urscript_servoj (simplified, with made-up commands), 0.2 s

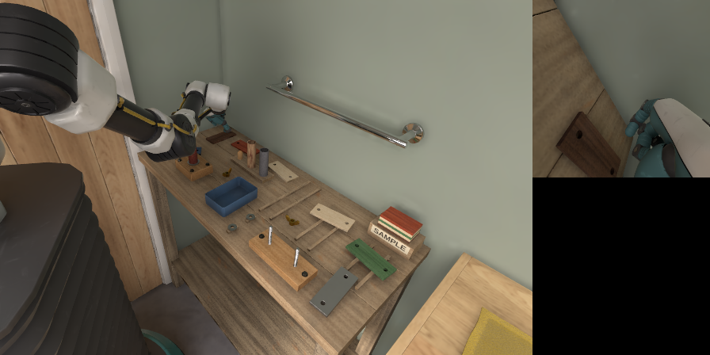R joints 41 21 55 27 -50 -57, 654 -447 39, 26 -40 -88, 85 52 1, 34, tips 16 13 109, 15 80 110, 6 44 74, -10 40 66, -21 39 60. Torso joints 331. Base. Camera -395 -380 572, 79 -19 -59, -21 -98 4
servoj([0.7101, 0.3684, 0.9548, 0.4779, -0.8663, -0.9887])
rq_move(166)
set_thumb([0.016, 0.013, 0.109])
set_index([0.015, 0.080, 0.110])
set_middle([0.006, 0.044, 0.074])
set_ring([-0.010, 0.040, 0.066])
set_little([-0.021, 0.039, 0.060])
set_torso([0.331])
set_base([0.000, 0.000, 0.0000])

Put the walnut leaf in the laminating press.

servoj([0.7285, 0.3567, 0.8618, 0.4960, -0.8071, -1.0319])
set_index([0.016, 0.080, 0.110])
set_middle([0.006, 0.043, 0.074])
set_ring([-0.010, 0.039, 0.066])
set_little([-0.020, 0.039, 0.060])
set_base([0.000, 0.000, 0.0001])
